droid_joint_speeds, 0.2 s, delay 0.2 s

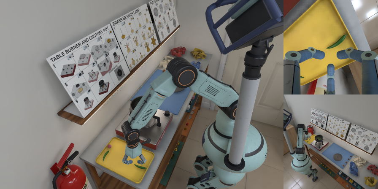R joints -43 39 98 -8 38 -67, 370 358 882, 0 0 -100, -43 90 -1, 31, tips 0 -23 133, 20 12 133, -20 12 133. Torso joints 292. Base. Camera 23 810 1791, 40 -67 -62, -88 -47 -7

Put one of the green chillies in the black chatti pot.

[-0.02, 0.19, 0.02, 0.03, -0.21, 1.17, 0.80, 0.000, 0.000, 0.000, 0.000, 0.000, 0.000, 0.000, 0.000, 0.000, 0.000, 0.000, 0.000, 0.00]
